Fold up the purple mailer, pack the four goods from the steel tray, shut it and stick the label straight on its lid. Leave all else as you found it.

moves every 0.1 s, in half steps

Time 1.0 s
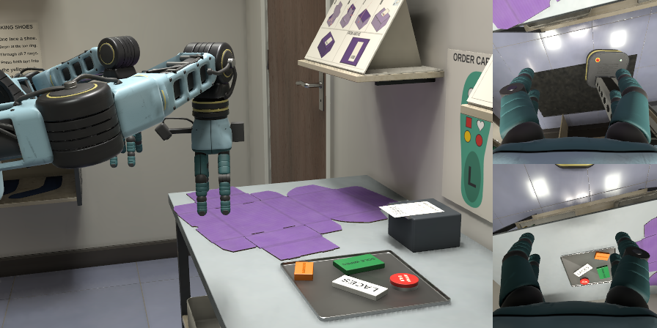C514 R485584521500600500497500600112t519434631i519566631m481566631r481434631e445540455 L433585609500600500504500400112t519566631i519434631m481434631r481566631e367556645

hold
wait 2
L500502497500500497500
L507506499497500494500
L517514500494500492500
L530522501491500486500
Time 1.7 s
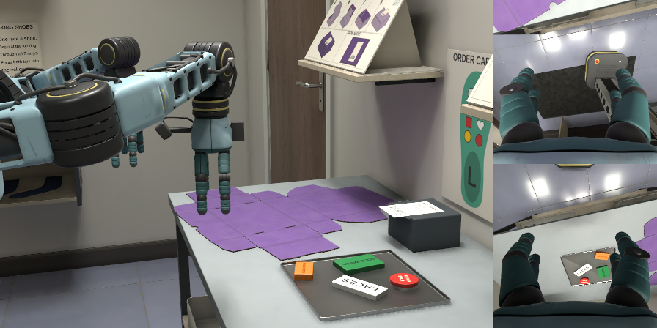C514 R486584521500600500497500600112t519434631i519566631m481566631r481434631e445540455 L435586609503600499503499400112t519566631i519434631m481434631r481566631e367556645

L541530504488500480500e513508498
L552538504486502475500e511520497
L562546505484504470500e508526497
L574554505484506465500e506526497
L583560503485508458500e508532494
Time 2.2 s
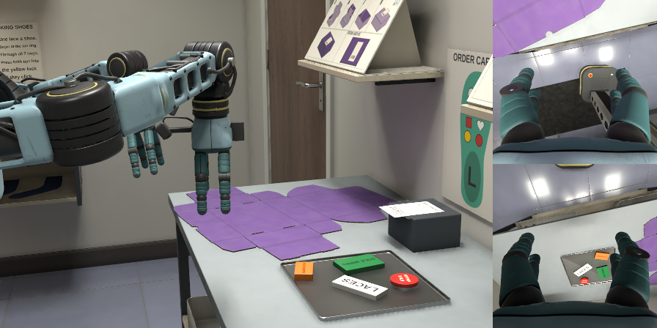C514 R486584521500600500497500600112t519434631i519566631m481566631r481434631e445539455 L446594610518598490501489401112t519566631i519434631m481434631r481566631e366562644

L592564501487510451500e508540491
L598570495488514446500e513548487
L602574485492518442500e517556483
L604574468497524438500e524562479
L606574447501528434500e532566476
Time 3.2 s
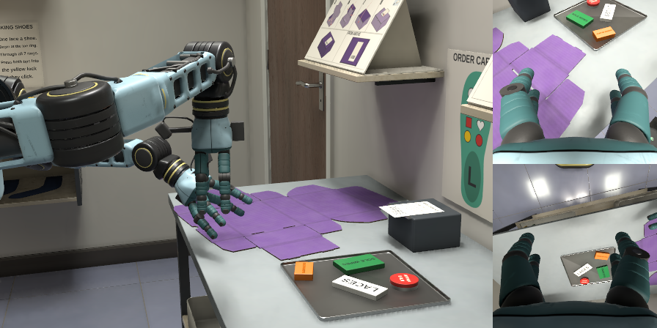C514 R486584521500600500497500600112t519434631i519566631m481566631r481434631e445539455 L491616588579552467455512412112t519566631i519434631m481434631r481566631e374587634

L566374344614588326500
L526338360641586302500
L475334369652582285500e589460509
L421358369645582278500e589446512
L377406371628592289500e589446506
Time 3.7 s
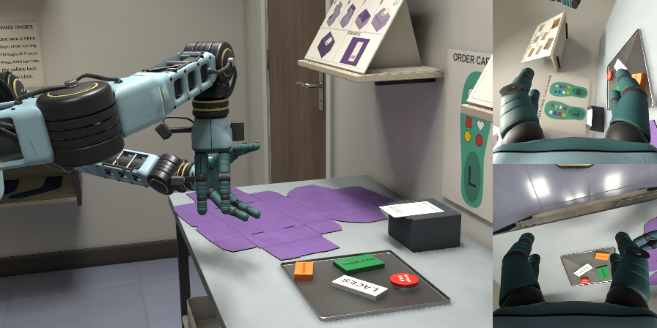C514 R486584521500600500497500600112t519434631i519566631m481566631r481434631e445540455 L498587559573487433513599495112t519566631i519434631m481434631r481566631e388585633

L353468378606604321500
L350528395595612366500
L369574419591610410500e597478467
L398602450596598445500e597482458
L433614482603582466500e597484450
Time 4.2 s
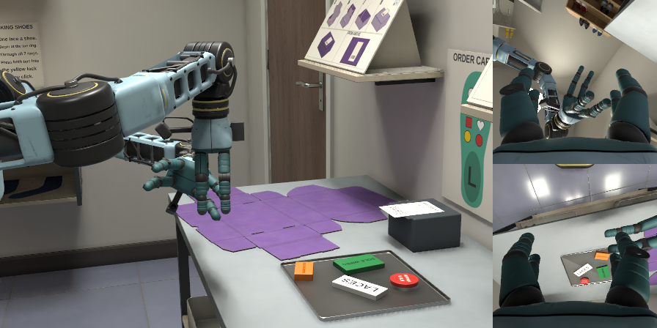C514 R486584521500600500497500600112t519434631i519566631m481566631r481434631e445540455 L470590538499509400590543503112t519566631i519434631m481434631r481566631e403577632

L466614514610564479500e594476447
L495604542613546485500e589470447
L519586563613528485500e582466448
L538566579609514483500e574464450
L550542586603504481500e566464453
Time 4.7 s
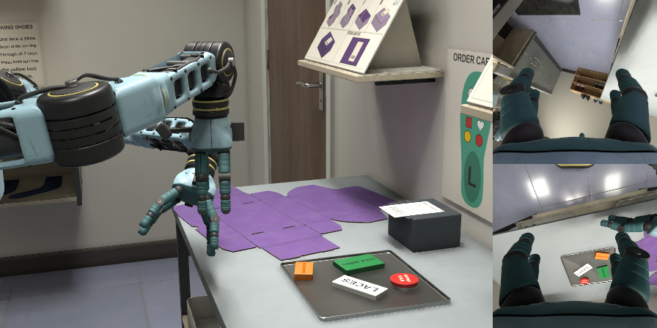C514 R486584521500600500497500600112t519434631i519566631m481566631r481434631e445539455 L468611546475574437594533500112t519566631i519434631m481434631r481566631e417571626

L556520589593496479500
L556502583582492479500
L552490573569490481500
L543484562556488482500
L533484546545490485500e532482467
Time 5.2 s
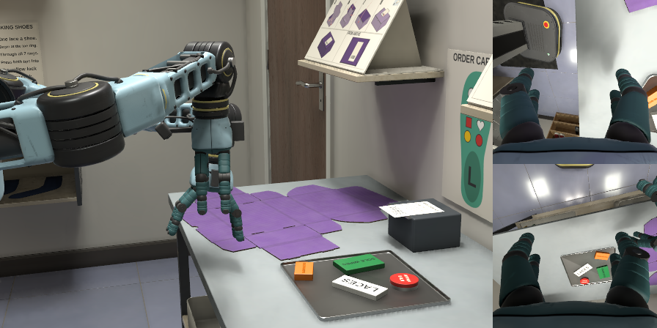C514 R486584521500600500497500600112t519434631i519566631m481566631r481434631e445539455 L479614564486598484597517518112t519566631i519434631m481434631r481566631e424564621

L522486532531492488500e525492471
L511490517518496493500
hold
hold
L497500500
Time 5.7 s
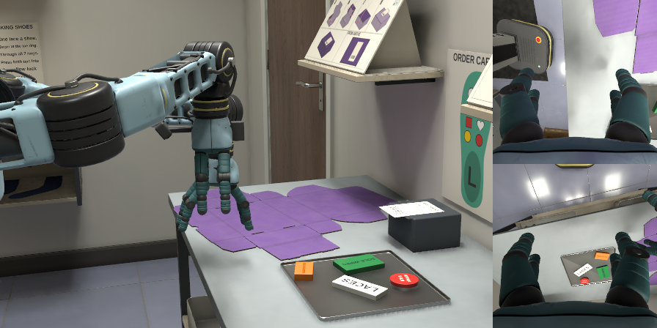C514 R486584521500600500497500600112t519434631i519566631m481566631r481434631e445539455 L482612568491600498597509523112t519566631i519434631m481434631r481566631e426562619

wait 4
L494500497
hold
hold
hold
L496502499
R497502497501500499500
R507506499503500494500
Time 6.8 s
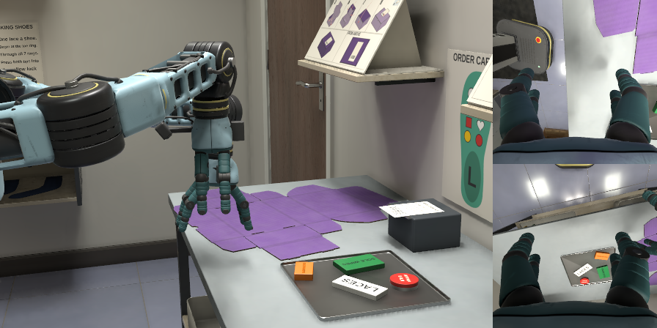C514 R486584521500600500497500600112t519434631i519566631m481566631r481434631e445539455 L482612568491600498597509523112t519566631i519434631m481434631r481566631e426562620

R523512500507500487500 L496500499
R542520502510500476500
R565526502514500466500e503534497
R586528503517500455500e503544494
R608526502521496442500e504556490
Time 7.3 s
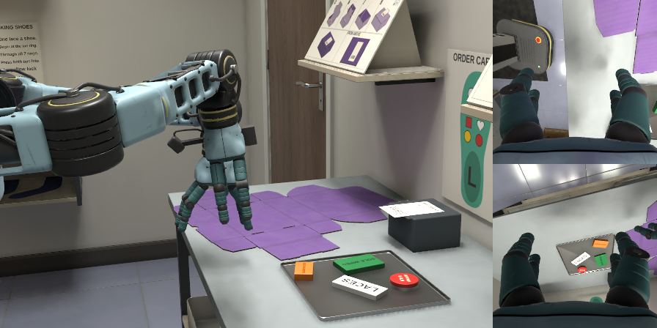C514 R496588522516598507497494600112t519434631i519566631m481566631r481434631e446543453 L482612568491600498597509523112t519566631i519434631m481434631r481566631e426562620

R624520502523492430500e500560483 Le513502484
R634508497523486419500e497564477
R636494496522480409500e493574473
R627476493517474399500e488578469
R610460493510464392500e483582466
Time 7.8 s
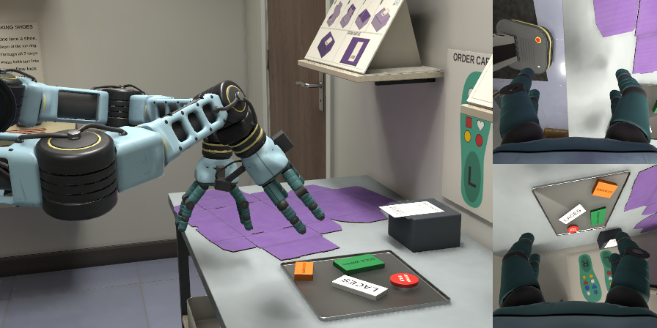C514 R524588523561575525481484597112t519434631i519566631m481566631r481434631e445555446 L482612568492600498597509523112t519566631i519434631m481434631r481566631e426562620

R582448496503456385500e477584463
R547438498496446381500e470582456
R511426489492438383500
R489424483481430388500
R477446495455420394500
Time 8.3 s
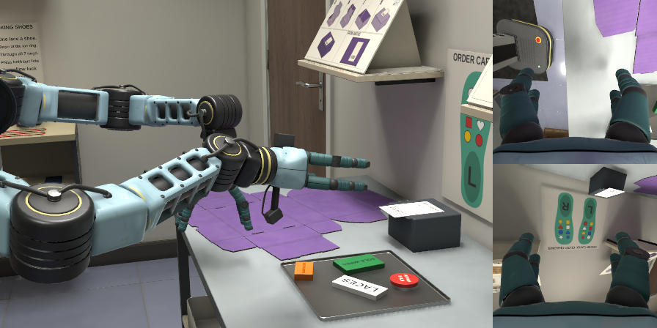C514 R536574523583516553445515582112t519434631i519566631m481566631r481434631e438568434 L482612568491600498597509523112t519566631i519434631m481434631r481566631e426562620

R469494512424412400500e506470491
R459548513400406410500e516456510
R446590495395404436500e520454520
R436612462399412474500e516468521
R433624426404428512500e517476525
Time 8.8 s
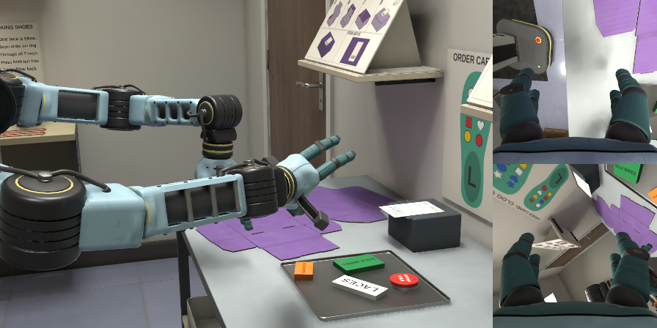C514 R527581524544520588439579513112t519434631i519566631m481566631r481434631e439561430 L482612568491600498597509523112t519566631i519434631m481434631r481566631e426562620

R439630385403452539500e516484527
R449630349400478553500e516488527
R457618318397500559500e514496528
R463596301397518559500e514496531
R464572294402530555500e516494532
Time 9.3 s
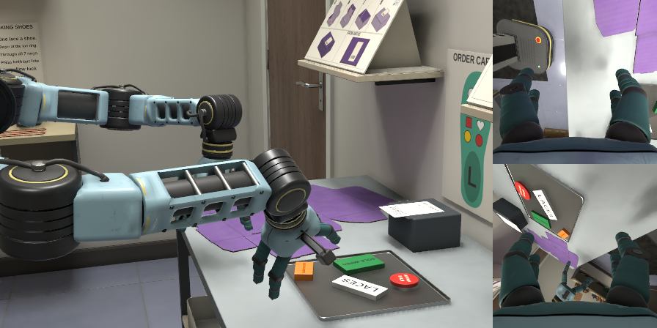C514 R518606496513579560421545457112t519434631i519566631m481566631r481434631e438558429 L482612568491600498597509523112t519566631i519434631m481434631r481566631e426562620

R464546302410538549500e519492535
R463524321420540542500e516494535
R463506349431538533500e522494538
R465498379444534526500e522496538
R472492411456528519500e516496538
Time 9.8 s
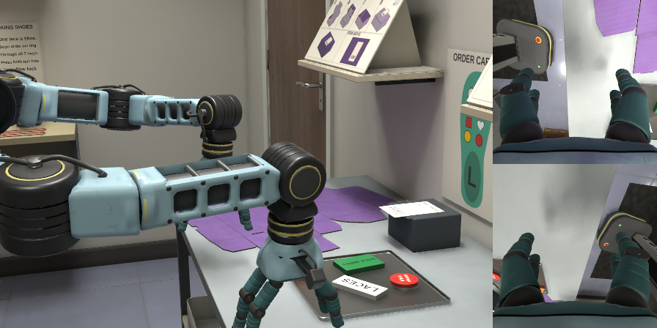C514 R512613460496599510405499468112t519434631i519566631m481566631r481434631e439557429 L482612568491600498597509523112t519566631i519434631m481434631r481566631e426562620

R477494444472518512500
R484496470
hold
hold
hold
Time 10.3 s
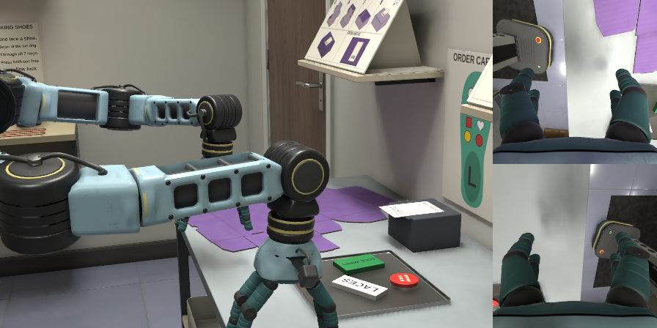C514 R510612453491600498403491476112t519434631i519566631m481566631r481434631e439557429 L482612568491600498597509523112t519566631i519434631m481434631r481566631e426562620

hold
hold
hold
R490502502
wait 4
B501502501
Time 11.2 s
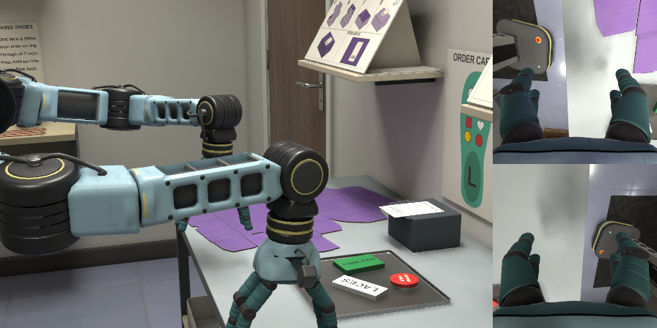C514 R510612453491600498403491476112t519434631i519566631m481566631r481434631e439557429 L482612568491600498597509523112t519566631i519434631m481434631r481566631e426562620

B502509503
B505519505
B507528508
B510537511
B512545514
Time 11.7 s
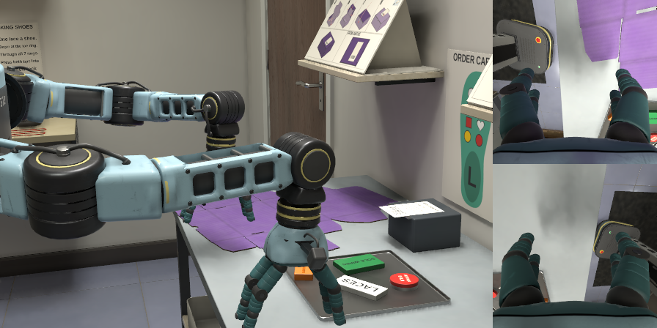C514 R515612470491600498404491473112t519434631i519566631m481566631r481434631e443557442 L483612584491600498596509526112t519566631i519434631m481434631r481566631e426562632

B514552515
B515558517
B516563518
B516567520
B517569521
